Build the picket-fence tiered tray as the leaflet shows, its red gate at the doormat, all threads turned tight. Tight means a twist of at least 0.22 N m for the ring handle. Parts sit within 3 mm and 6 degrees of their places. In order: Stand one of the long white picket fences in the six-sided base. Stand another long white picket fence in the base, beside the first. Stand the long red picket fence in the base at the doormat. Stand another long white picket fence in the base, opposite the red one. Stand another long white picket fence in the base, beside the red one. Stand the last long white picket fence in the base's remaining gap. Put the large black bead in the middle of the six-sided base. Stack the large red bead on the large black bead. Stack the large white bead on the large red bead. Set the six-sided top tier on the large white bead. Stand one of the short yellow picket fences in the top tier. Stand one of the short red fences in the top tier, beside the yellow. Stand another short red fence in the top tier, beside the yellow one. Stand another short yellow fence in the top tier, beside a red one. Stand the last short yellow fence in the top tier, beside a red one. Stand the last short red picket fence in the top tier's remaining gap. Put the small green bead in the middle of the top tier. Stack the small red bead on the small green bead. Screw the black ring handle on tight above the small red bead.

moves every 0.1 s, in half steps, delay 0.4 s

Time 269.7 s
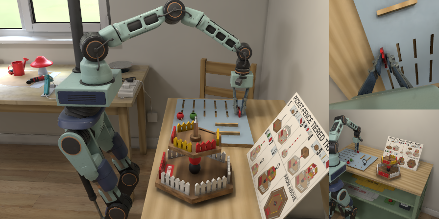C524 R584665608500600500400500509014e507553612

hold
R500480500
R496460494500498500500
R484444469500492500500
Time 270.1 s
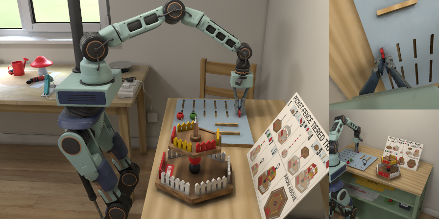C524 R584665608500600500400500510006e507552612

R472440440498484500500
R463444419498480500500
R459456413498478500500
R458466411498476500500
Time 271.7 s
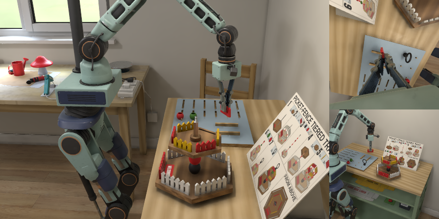C524 R557636553502600498409501459006e488518584

R458472409498476502500
R458472409498476500500
R458472409498476498500
R461480419498478500500
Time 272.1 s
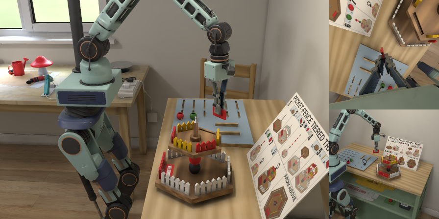C524 R546629530503600497419501441006e481513574

R468488434498482500500
R475498448498486500500
R482506463498490500500
R491514481
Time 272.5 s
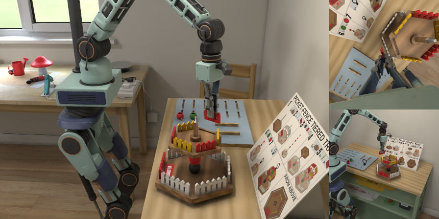C524 R538623513504600497430501429006e476511565

R498516496
R500510500
R502504500
hold
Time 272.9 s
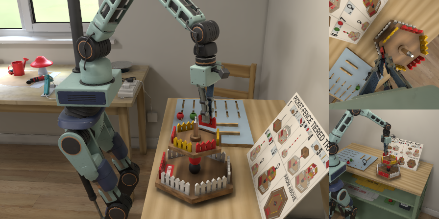C524 R532623501505600496439500421006e474512559

hold
R500500500
hold
hold
R500504500
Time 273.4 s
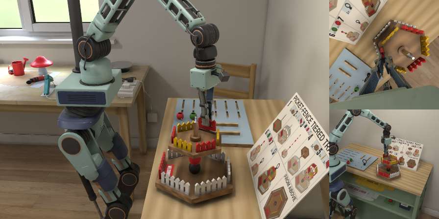C524 R532625501505600496438500421006e474513558

R502506500500500502500
R502510500500500504500
R502510500
R498508500
R496504502
R498504502
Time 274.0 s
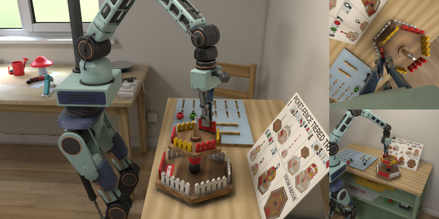C524 R532625501504600496438499421006e475513558

R500508502504498504500
R502510500505498508500
R502510498506500506500
R502506498504500504518
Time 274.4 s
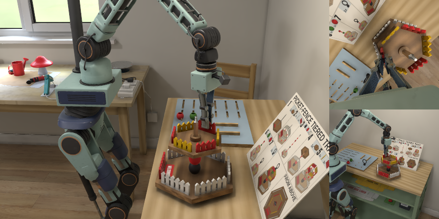C524 R532627501503600496438499421006e476514558

hold
hold
hold
hold
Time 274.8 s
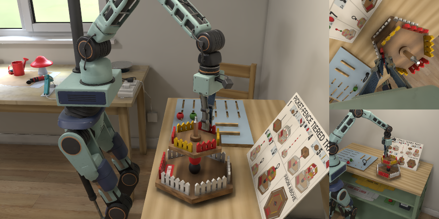C524 R532629501499600500439499421006e478517556

hold
hold
hold
R500478500
R502456504500500500521
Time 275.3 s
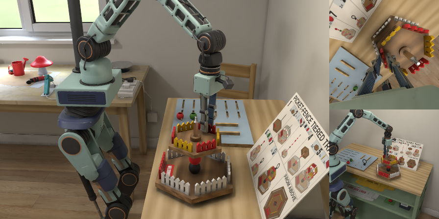C524 R532629501498600500439499421024e479518556

R500440524
R499440550
R499466580
R498502600500500500500
R497528604
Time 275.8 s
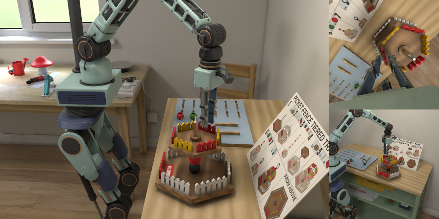C524 R532623501498600500439499421031e478516557

R495536602
R495540602
R495542604
R496542600500500498500
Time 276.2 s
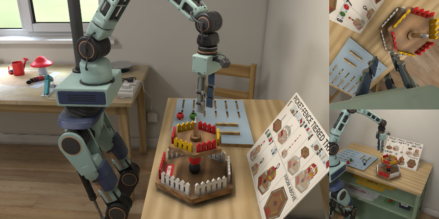C524 R532618520499600499439499421045e472508566

R496542600
R496540600
R495542604502500500500
R495542602
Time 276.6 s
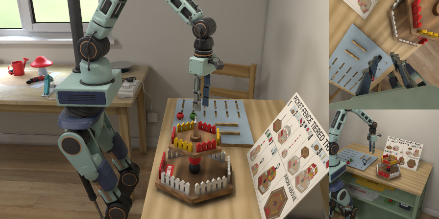C524 R531627542499600499439499421045e470505575

R496542600
R496542600
R496544598
R494542588
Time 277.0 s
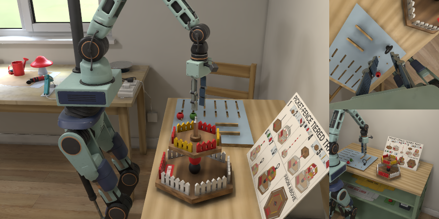C524 R530636564500600499439499421045e471505583

R495540574
R498536556502500498500
R500530538
R499524522
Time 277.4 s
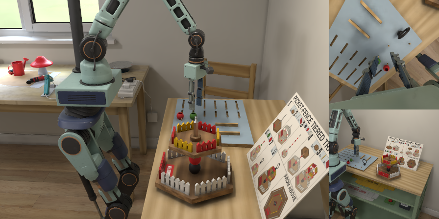C524 R530645583500600499439499420045e475507592

R499518510
R500510502
R500506498
hold
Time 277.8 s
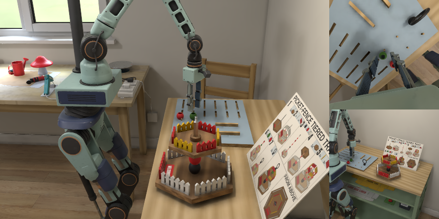C524 R529653596500600499439500421045e479510598

hold
hold
R500512504
R497528508
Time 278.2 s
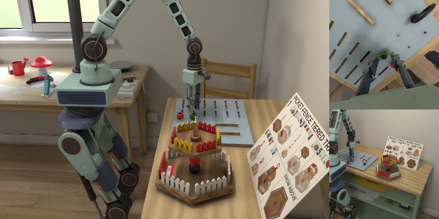C524 R529655597501600500439500421045e481512598

R497540508500502502500
R500542504
R500532502
R500520500
R500510500
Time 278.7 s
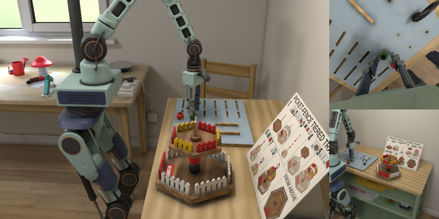C524 R529658597500600500439500421045e483513599

R500504500
hold
R500500500500500500476
hold
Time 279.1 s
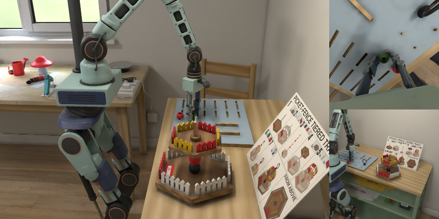C524 R529665598500600500439500421045e487518599

hold
hold
hold
hold
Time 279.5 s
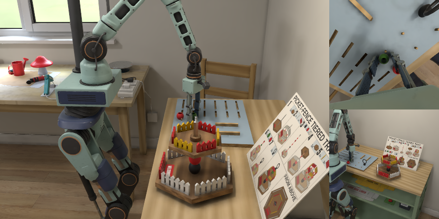C524 R529666598500600500439500421043e488518599

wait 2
R500480498
R500454496
R499426490
R497408478
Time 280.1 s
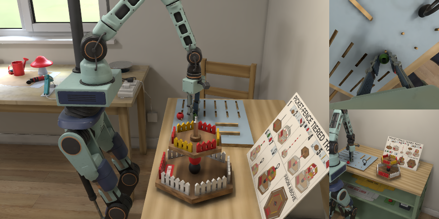C524 R529666598500600500439500421032e488518599

R497402460
R496410444
R496424430
R497436416500500500500
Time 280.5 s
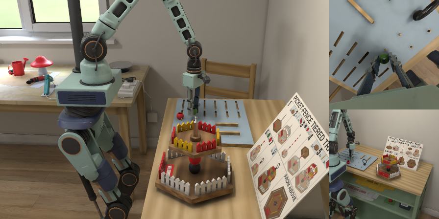C524 R529659597500600500439500421032e482513598

R496448404
R492458399
R495464397
R495466397
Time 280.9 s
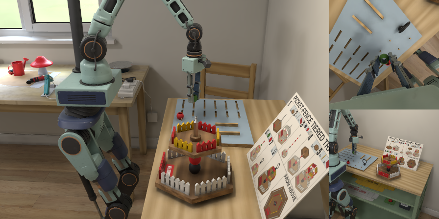C524 R528637586500600500439500421032e468503592

R495466397
R495466397
R495468397
R495468397
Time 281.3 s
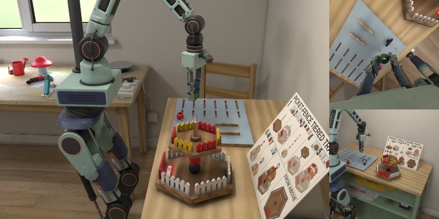C524 R527627564500600500439501421032e463500585

R495466397
R495466397
R493468397
R493468395e518516467
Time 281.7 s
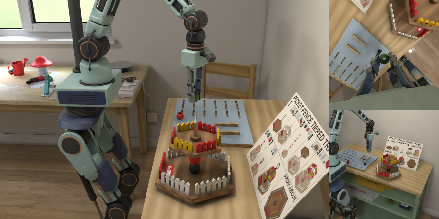C524 R525620542500600501439500421032e462501578

R495468397498498498500
R495468397
R494474405
R495482418
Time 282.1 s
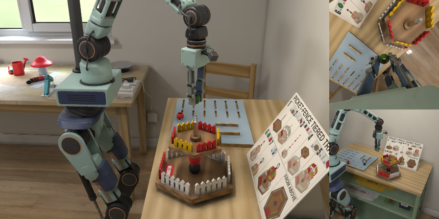C524 R524613522500600501438500421032e464503570

R496492434
R497500452
R500506474
R501510488
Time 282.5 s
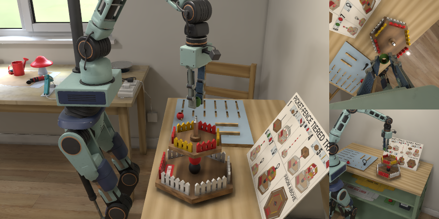C524 R522606498500600501439501421032e468508561

R500510498
R500508500
hold
hold
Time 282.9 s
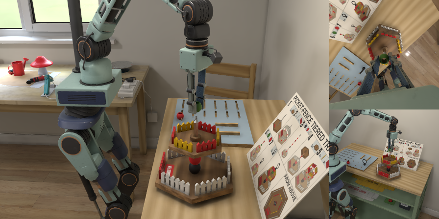C524 R521605487500600500439501421032e471512555

hold
hold
R500510502
R498520502
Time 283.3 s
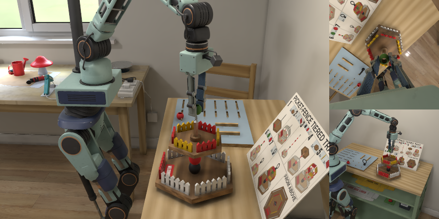C524 R521607486500600500439500421032e471512554

R500528502
R500528500
R500530500
R500532500
R500538500
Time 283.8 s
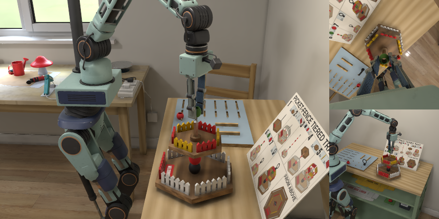C524 R521610487500600500439500421032e471512554

R500544500
R498544500
R498536500
R500526500
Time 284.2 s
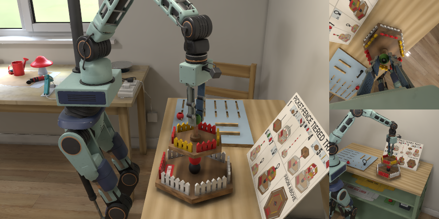C524 R521616487500600500439500421032e473514553

R500518500
R500510500
R500504500500502500513
R500502500
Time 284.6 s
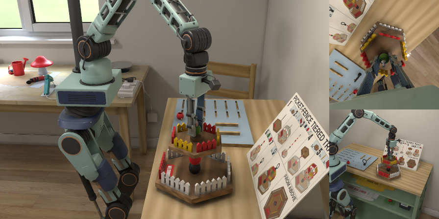C524 R521625487501600500439500421032e475517551

hold
hold
hold
hold
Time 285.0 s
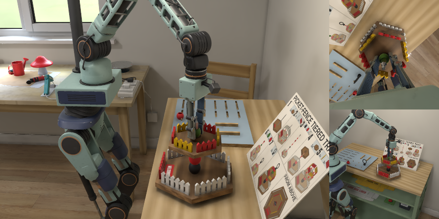C524 R521627487501600500439500421038e475517551

R500478500
R496458504
R479446523
R457452545
R440476564
